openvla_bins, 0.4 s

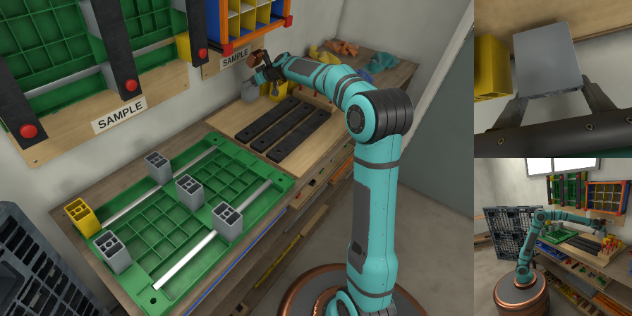R 60 -343 1332, -59 7 81, -68 51 -53, 76. Camera 788, 1 -72 -70

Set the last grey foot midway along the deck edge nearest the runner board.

125 160 86 128 165 162 161
